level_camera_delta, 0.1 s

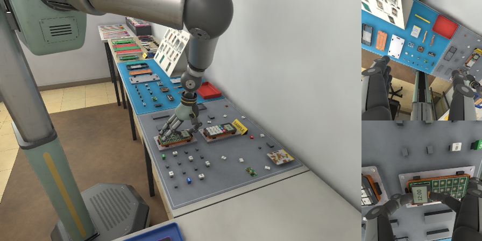R 16 531 686, -9 100 -3, -93 -10 -34, 29, tips 0 -26 129, 23 96 135, 0 21 130, -23 91 138. L -58 127 1158, 0 100 0, 65 0 -76, 126, tips 0 76 145, 23 -74 147, 0 -74 147, -23 -74 147. Base. Camera 557, 0 56 83, 100 0 0

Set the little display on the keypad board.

R500501500500500500485t500503499i500500500m500498499r500500500 L500500500500500500500 B500500500
